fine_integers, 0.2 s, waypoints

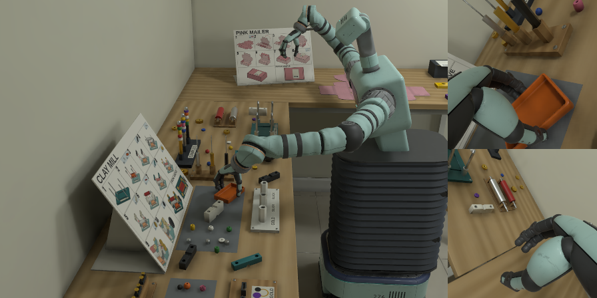R 400 -359 227, -1 0 -100, 91 42 0, 39, tips 12 13 104, 20 65 105, 6 65 105. L 605 531 16, 0 0 -100, -88 48 0, 50, tips 13 -7 105, 20 -69 105, 5 -70 105. Base. Camera 474 1831 783, 10 -90 -43, -99 -10 -2
40011,-35910,22735,-16857,-26457,42,3909,1228,1346,10411,2031,6508,10508,563,6522,10484,60520,53120,1582,-15945,27018,48,5036,1294,-667,10475,2010,-6946,10546,549,-6980,10531,0,0,0

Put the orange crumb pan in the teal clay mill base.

39992,-35945,22732,-16996,-26376,64,3932,1237,1327,10412,2028,6514,10505,566,6528,10479,60461,53116,1623,-16024,27096,-70,3576,1477,-3254,10067,1905,-5569,10376,543,-5711,10307,-4,-62,-1
